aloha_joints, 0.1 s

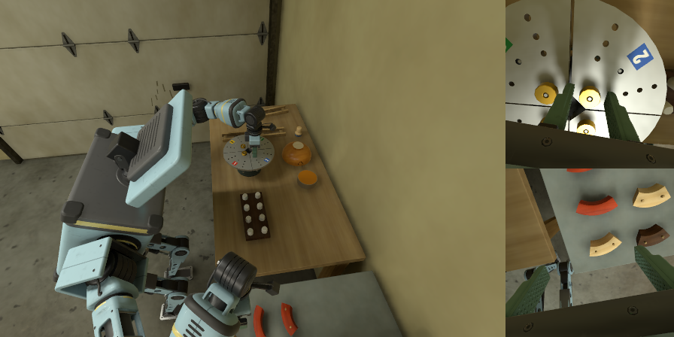R joints 139 70 -80 115 -73 110 -132, 420 -362 1025, 1 0 -100, 0 -100 0, 110. L joints 122 48 -77 90 90 -103 -145, 561 300 939, 0 0 -100, -14 -99 0, 40. Torso joints 339. Base. Camera 429 -549 1769, 10 66 -74, 99 -15 0
[2.122, 0.836, -1.339, 1.575, 1.573, -1.802, -2.538, 0.36, 2.427, 1.229, -1.404, 2.007, -1.278, 1.923, -2.301, 1.00, 0.339, 0.000, 0.000, 0.000]

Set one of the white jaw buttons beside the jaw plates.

[2.156, 0.824, -1.336, 1.572, 1.595, -1.829, -2.523, 0.36, 2.428, 1.229, -1.403, 2.007, -1.277, 1.925, -2.302, 1.00, 0.338, 0.000, 0.000, 0.000]
